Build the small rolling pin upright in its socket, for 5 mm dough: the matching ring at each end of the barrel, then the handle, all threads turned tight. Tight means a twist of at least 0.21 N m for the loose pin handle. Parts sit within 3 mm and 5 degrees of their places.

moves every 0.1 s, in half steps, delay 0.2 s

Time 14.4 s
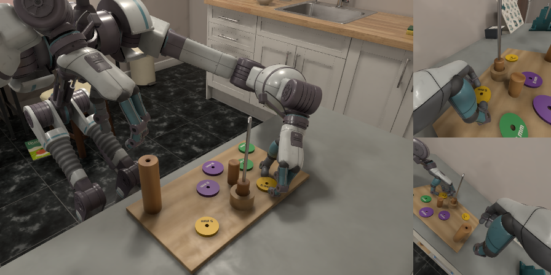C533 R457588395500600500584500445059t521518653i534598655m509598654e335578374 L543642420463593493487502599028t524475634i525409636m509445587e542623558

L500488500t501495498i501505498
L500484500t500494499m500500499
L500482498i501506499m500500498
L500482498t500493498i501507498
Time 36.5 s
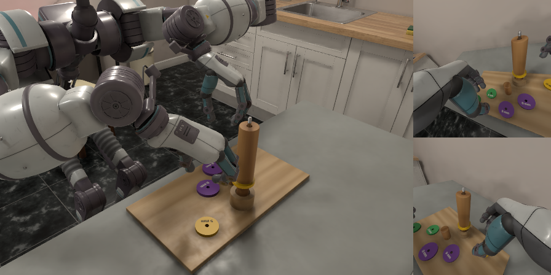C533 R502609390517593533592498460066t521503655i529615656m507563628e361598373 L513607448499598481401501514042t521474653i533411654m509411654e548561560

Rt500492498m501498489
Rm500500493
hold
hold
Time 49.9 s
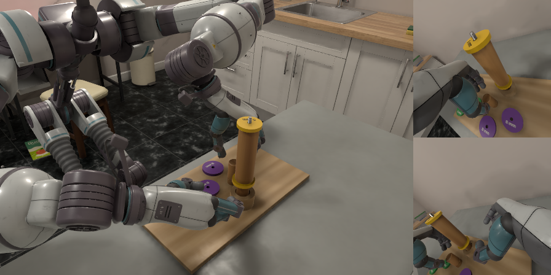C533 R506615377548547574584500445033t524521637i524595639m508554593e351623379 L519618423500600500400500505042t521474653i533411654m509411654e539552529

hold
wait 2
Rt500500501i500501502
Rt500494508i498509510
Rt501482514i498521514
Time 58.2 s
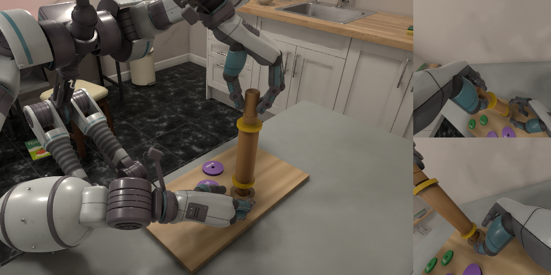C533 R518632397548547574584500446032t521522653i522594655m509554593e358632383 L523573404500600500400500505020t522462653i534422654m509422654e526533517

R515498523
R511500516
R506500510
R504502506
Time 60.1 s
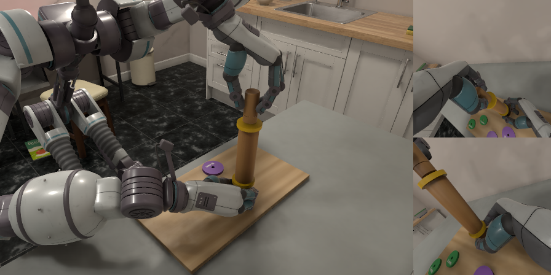C533 R522632403548547574584500446015t522533653i523582655m509554593e361632383 L523574404500600500400500505019t521462653i534422654m508422654e526533517

Rt500505500
Rt500505498i501492498m500500499
Rt501516495i503479494m500500496
Rt503527490i506469489
Rt503530490i506468488m500500496
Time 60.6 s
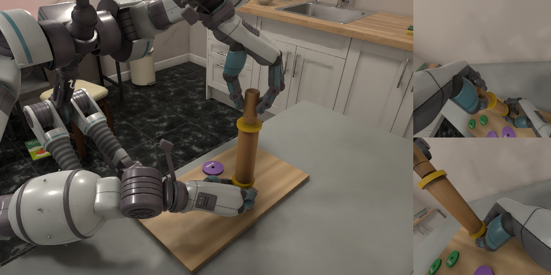C533 R522632403548547574584500445011t522536653i523580655m509554591e362632383 L523574404500600500400500505019t521462653i534422654m508422654e526533517

Rm500500496 L500502500500502500500
R500496500500500500500i502468487m500500496 L502502498500516500500e507498514
Rm500500496 L502502498500536500500
Rm500500496 L502504500500568502500
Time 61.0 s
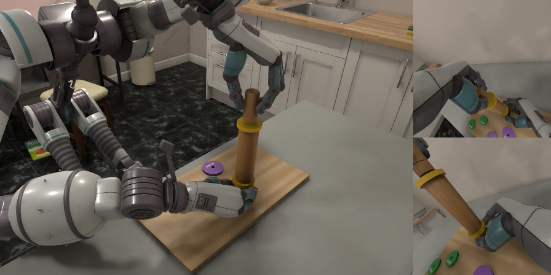C533 R522632403548547574584500445010t521537653i523580655m509555586e362632383 L523573404500600500401500513019t521462653i534423654m508422654e526533518

R500502500 L502504500500594502500e549534576
Rt505529490m500500496 L504504502500606502500
L500504502498606502500e547554568
L502504500498600502500
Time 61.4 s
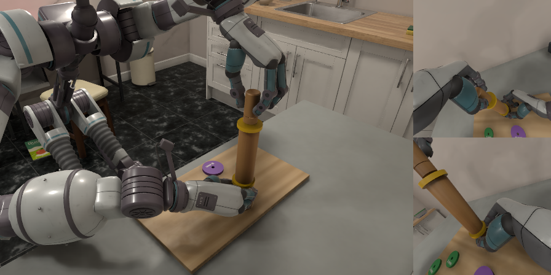C533 R522632403548547574584500445010t521537653i523580655m509555582e362632383 L523573404500600501424500565019t521462653i534423654m508422654e535539531

Rm500501498 L500504498498596502500
L502504498498592504500e523560513
L502504498500590504500
L500504498500588504500e509570470
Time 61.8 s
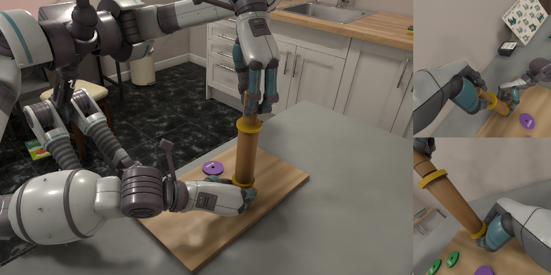C533 R522632403548547574584500445010t521537653i523580655m509555579e361632383 L523573404501600500484500599019t521462653i534423654m508422654e541551538

L500502496500592502500e497600432
L502502498500594502500e484610407
L502502500500580502500e476576415
L500504502502558502500
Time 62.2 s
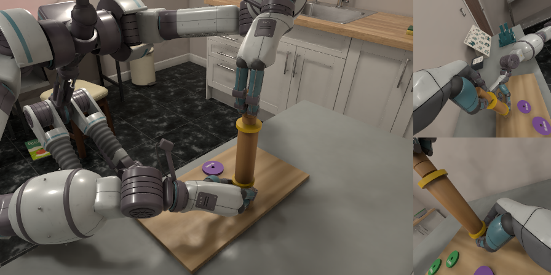C533 R522632402548547574584500445010t521537653i524580655m509556579e361632383 L523573404501600499548500588019t521462653i534423654m508422654e541569526

L498502500502534502500
hold
hold
L500502500500498500500t502474491m500513494
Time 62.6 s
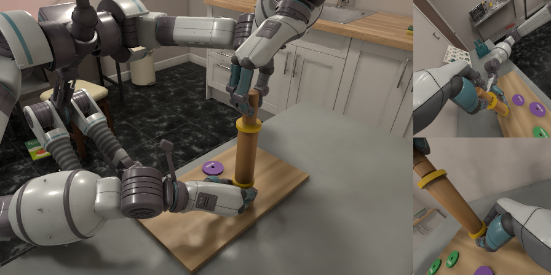C533 R522632403548547574584500445010t521537653i524580655m509556579e362632383 L523574405500600500570500571019t521462653i534423654m508422654e538573518

L500500500500494500500t501488497i499506498m500506498
L500500498500480500500t500501500i500499500m499500500
L498500496500464498500m500499500
L498502498500438498500i500499500
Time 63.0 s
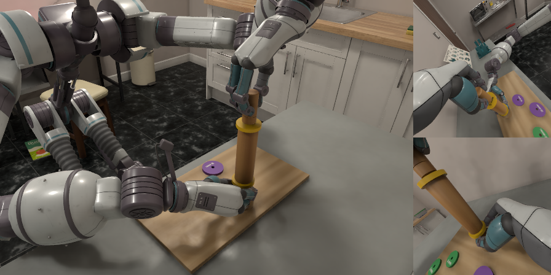C533 R522632403548547574584500445010t521537653i524580655m509556579e362632383 L523574404500600500563500578022t521464653i534422654m508421654e539573519

L500502500500416500500t501500500i500499500m500499500
L500500502500408500500t501501500i500498500m500498500
Rt506529490 L500498502498406500500t501505500i500494500m500494500e512464544
L500500500498406498500t500508500i500492500m501492500e503468520
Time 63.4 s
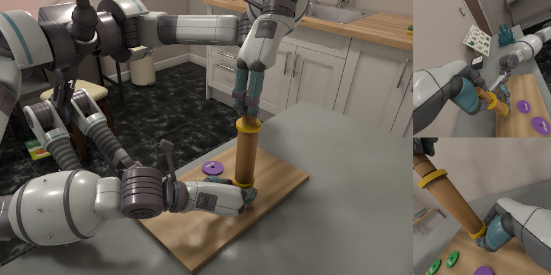C533 R522632403548547574584500445010t521537653i524580655m509556579e362632383 L523574404500600501508499600026t521466653i534420654m508419654e542571528

L498500500498406498500t500506500i499494500
L498498498500402498500t500503500
L500500500500396498500
L500498498500392496500e465448441
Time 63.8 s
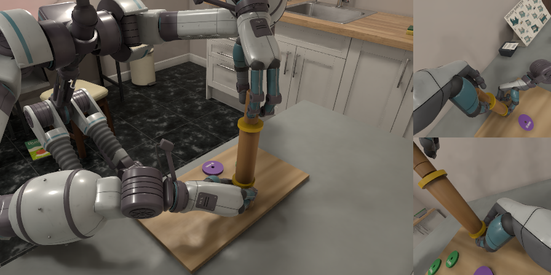C533 R522632403548547574584500445011t522537653i524580655m509556579e362632383 L523574404499600500449499586039t521472653i534413654m509412655e541564529

L498500498502390496500e451414436
L498498498504388498500e433378437
L498496500504388498500e415360438
L500496502502388496500e403374430
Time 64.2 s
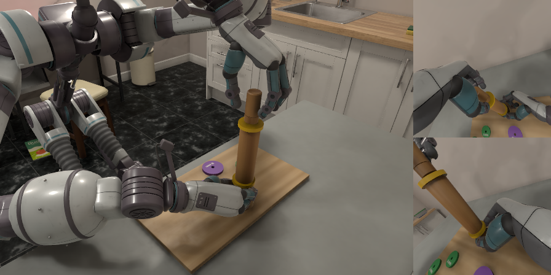C533 R522632402548547574584500446011t522537653i524580655m509556579e362632383 L523574404498600499403498523040t521472653i533413654m509412655e532547517

L502496502502390496500e399400428
L502498502504394498500e385408423
L502496500504404498500e379418429
L500492500502416498500e385438433
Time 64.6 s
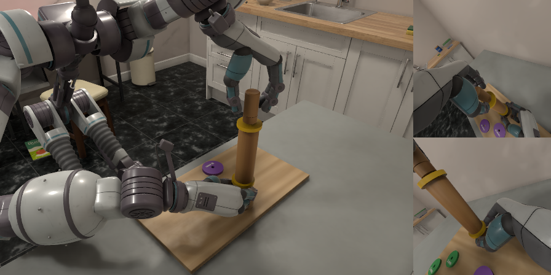C533 R522632403548547574584500446011t522537653i524580655m509556579e362632383 L523575404499600500421499439040t521472653i533413654m509412655e512524503

L498494500502426498500e391460435
L500494498502440498500e401476440
L500494496500454498500e418488449
L500496496500474500500e451500466
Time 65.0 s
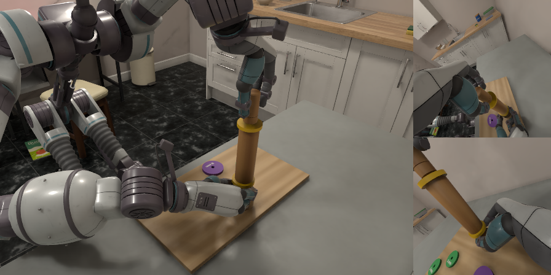C533 R522632403548547574584500446011t522537653i524580655m509556579e362632383 L523574404500600500457500410040t521472653i533413654m509412655e489515489

hold
hold
hold
Lt500498500m500502500
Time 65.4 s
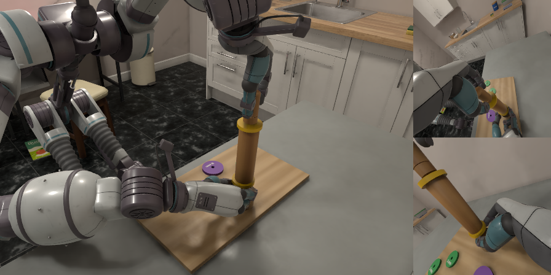C533 R522632403548547574584500445011t522537653i524580655m509556579e362632383 L523574404500600500468500405040t521472653i533413654m509412655e483515485

R500500500 Lt500495500i500504500m500505500
Lt500495500m500505500
Lt500496500m500505500
Lt500496500i500504500m500505500
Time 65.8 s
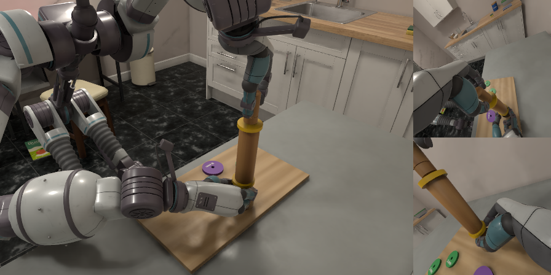C533 R522632403548547574584500445011t522537653i524580655m509556579e362632383 L523574404500600500468500405032t522468653i533415654m509416655e483515485

Lm500505500
Lt500497500i500504500m500505500
Lt500496500i500501500m500505500
Lt499500500i500499500m500501500
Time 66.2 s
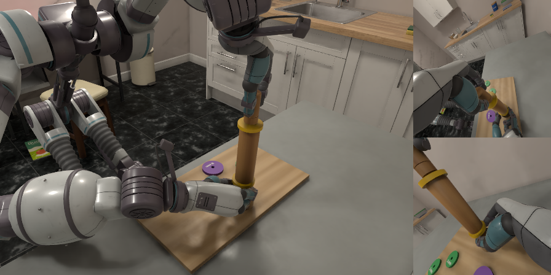C533 R522632403548547574584500445011t522537653i524580655m509556579e362632383 L523574404500600500468500405024t522465653i534419654m509422655e483515485

Lt501490498i499504499m500504498
Lt502479493i499510497m499509495
Lt502479493m499510495
L500500500500502500500t501479494i499511497m499510496
L500500502500514500500t501481494i498512497m500509497e513492515
L500502504500532500500e534486537
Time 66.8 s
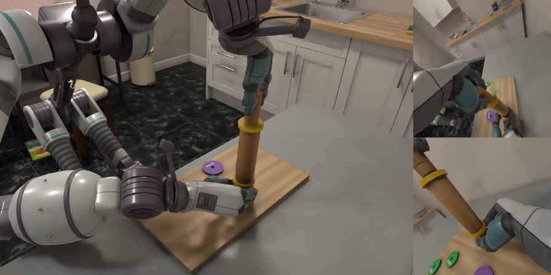C533 R522632403548547574584500445011t522537653i524580655m509556579e362632383 L523574404500600500468500405019t522462652i534419654m508424653e483515485

L502504506500564500500e563480563
L502506504500594502500t501479494i498512497e596490588
L500506500498610502500t502476492i498514496m500510496e618512601
L500506498498614502500t502473490i498516495m500512495e617524605
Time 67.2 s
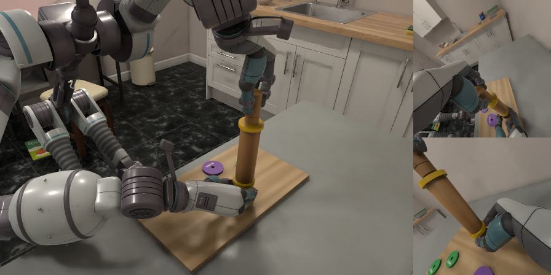C533 R522632403548547574584500445011t522537653i524580655m509556579e362632383 L523574404500600501430501428019t522462653i534419654m508425654e495512497

L500506500498614502500t502472490e605526608
L498506500498614502500e606550600
L498506500498614504500e616590595
L502506500498612504500e612616585
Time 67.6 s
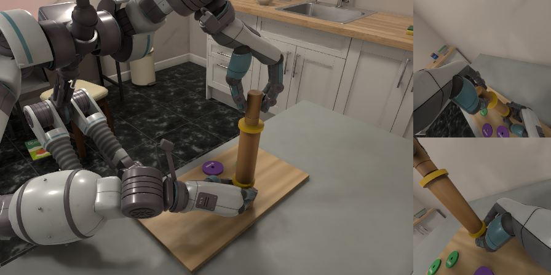C533 R522632402548547574584500445011t522537653i524580655m509556579e362632383 L523573404501600501400501493019t522461653i534420654m509425654e517518518

L504506502498608504500
L500506502498606504500
L498506500498600504500e546566556
L500506500500594504500
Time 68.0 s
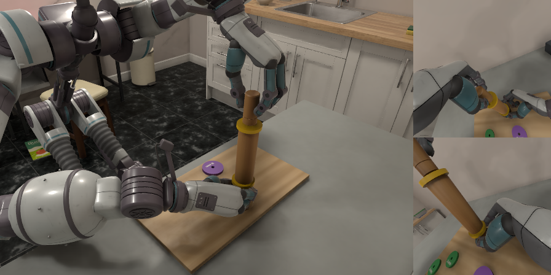C533 R522632403548547574584500445011t522536653i524579655m509556579e361632383 L523573404501600501433500574019t522462653i535420654m509425654e536537534

L502506500500592504500e527560521
L502506498500590504500
L500506500500588504500
Re502500500 L498504498500590504500e508594448
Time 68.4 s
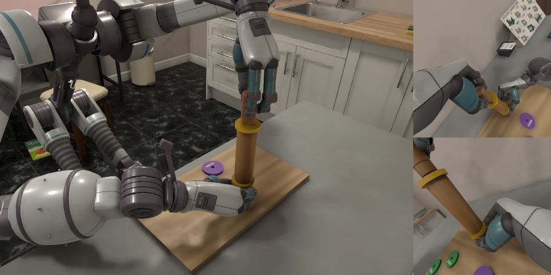C533 R522632403548547574584500445011t522536653i524579655m509556579e361632383 L524573404502600500494500600019t522462653i535420654m509425654e541549539

Rt507530489i505470488 L498504496500594504500e494616412
L500506498502590504500e480598403
L502504502502568502500
L500504504504544502500
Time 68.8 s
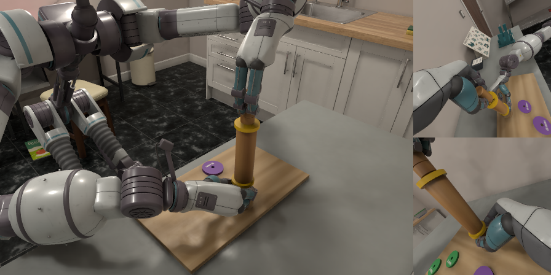C533 R522633402548547574584500445011t523536653i525579655m509556579e361632383 L524573404501600499556501583019t522462653i535420654m509425654e541569524

hold
L500504502502506500500
hold
hold
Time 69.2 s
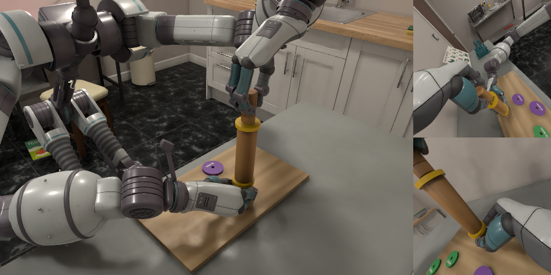C533 R522633403548547574584500445011t523536653i525579655m509556579e362632383 L524573405500600499571501570019t522462653i535420654m509425654e538571519

L498504500502498500500t501482494i498510497m499507497
L498502500502494500500t500497500i500502500m500501500
L498502500502480500500t500501500i500499500m500499500
L498502498502464500500
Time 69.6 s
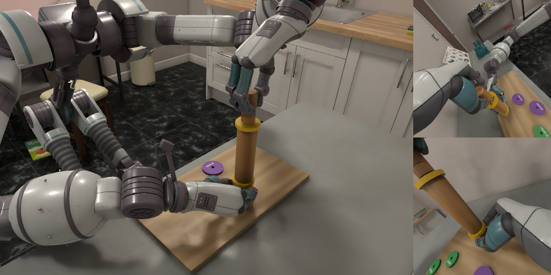C533 R522633403548547574584500445011t523536653i525579655m509556579e362632383 L524573405500600499569500572021t522463653i535419655m509424654e539571519

L498504498502438500500t501500500i500499500m500499500
L498502500500416500500t501500500i500499500m500499500
L498498502498408500500t501503500i500496500m500496500
L498498502498408498500t500508500i499492500m500488500
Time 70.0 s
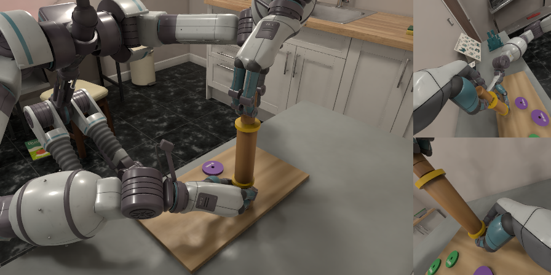C533 R522633402548547574584500445011t523536653i525579655m509556579e362632383 L524574404500600501535499594024t522465653i535418655m509423654e542569528

L498500500498408498500t500509500
L498500500498406498500t499505500i499497500m500494500
L498500500500402498500i500501500
L498498500500400498500t500499500i500502500
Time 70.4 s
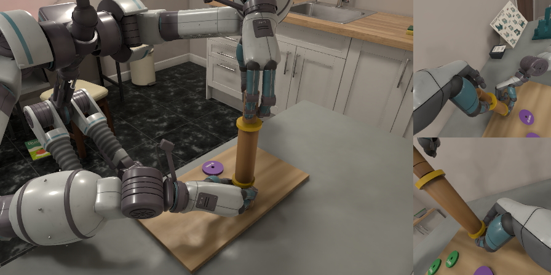C533 R522633403548547574584500445011t523536653i525579655m509556579e362632383 L524574405499600500468500595041t522473653i534410655m509412654e543562533

L498498498500400498500t500499500
L498500498502398496500e459448434
L498500498502398496500e445412436
L498496500502400496500e427376441
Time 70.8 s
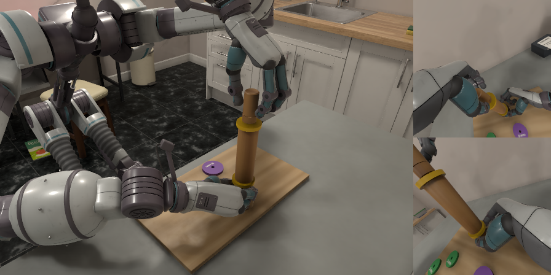C533 R522633403548547574584500446011t523536653i525579655m509556579e362632383 L523574405499600500413499549039t521472653i534412655m509412654e537553523

L498496502502398498500e415378440
L500496502502398498500e415414428
L502498500502398498500e407426422
L502500500504400498500e389418425
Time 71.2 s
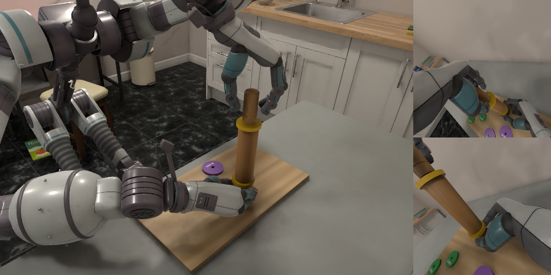C533 R522632403548547574584500445011t523536653i525579655m509556579e362632383 L523574405499600499403499477039t521472653i534412655m509412654e521532510

Rt507530489 L500494500504406498500e381424429
L498492502502416498500e385440433
L498494502502426498500e391460437
L502494498500440498500e401478438
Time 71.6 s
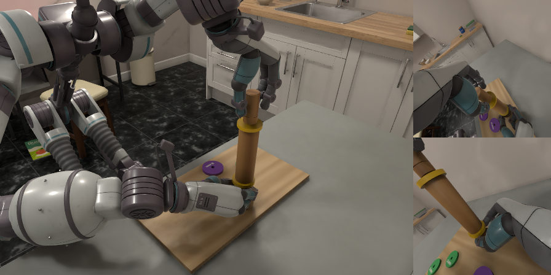C533 R522633403548547574584500446011t524536653i525579655m509556579e362632383 L523575405499600500445499417039t521472653i534412655m509412654e499517495

L502496492500454498500e411494442
L500496494500472498500e442500460
L498496498
hold
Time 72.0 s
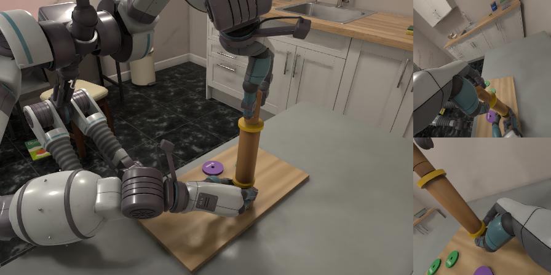C533 R522633402548547574584500445011t524536653i525579655m509556579e362632383 L523574403500600500472500404039t521472653i534412655m509412654e481515484

hold
Lt500499500i500501500
Lt500496500i500504500m500504500
Lt500495500i500505500
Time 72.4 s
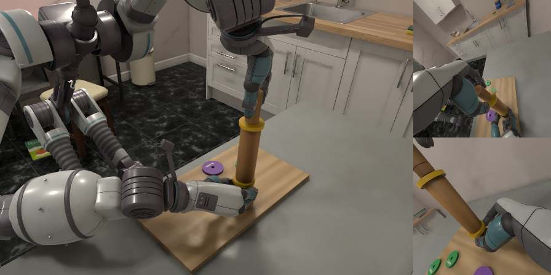C533 R522633403548547574584500445011t524536653i525579655m509556579e362632383 L523574404500600500471500404038t522471653i534413655m509412654e481515484

L500500500i500505500m500504500
Lt500496500i500505500m500504500
Lt500496500i500505500m500504500
Lt500496500i500505500m500504500
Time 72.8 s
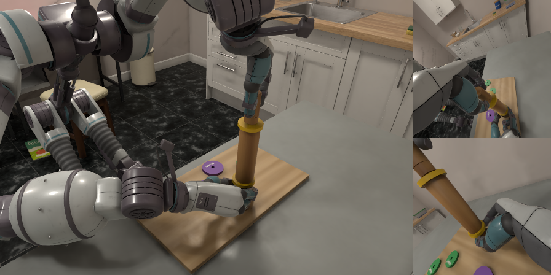C533 R522633402548547574584500445011t524536653i525579655m509556579e362632383 L524574403500600500471500404027t522466653i534419655m509418654e481515484

Lt500496500i500501500m500504500
Lt500501500m500504501
Lt500497499i499503499m500501500
Lt501485496i498510498m500505498
Lt502476492i498513496m500508495
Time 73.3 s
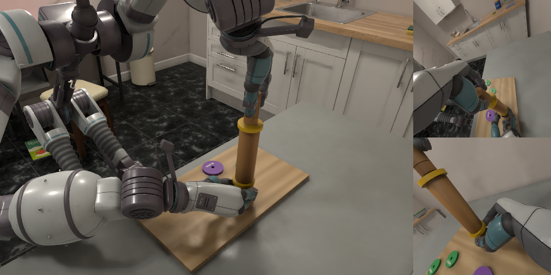C533 R522633402548547574584500445011t524536653i525579655m509556579e362632383 L523574403500600500471500404023t522465653i534421655m509422655e481515484

Lt502477493m499509496
L500500504500512500500t502477493i498513496m499509496e509490514
L500502506500530500500i498514496e527482533
L500504508500562502500t502477493e557474562
L500504506500592502500t502475492i498515495m500510496e590480586
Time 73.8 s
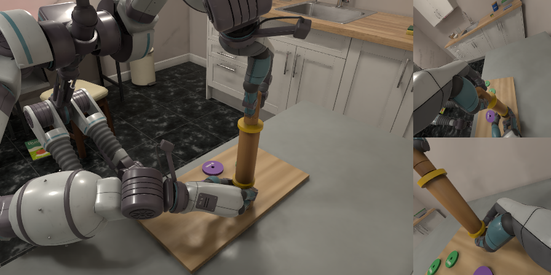C533 R522633403548547574584500445011t524536653i525579655m509556579e362632383 L524574404500600500457500410020t521462653i534422655m508423654e483513487

L498506502500608502500t503472490i497516494m500511495e616502601
L500504500498612502500t503470489i497518494m500512495e627526605
L500504500498612502500i497517494e622544603
L500504500498612502500e611548605
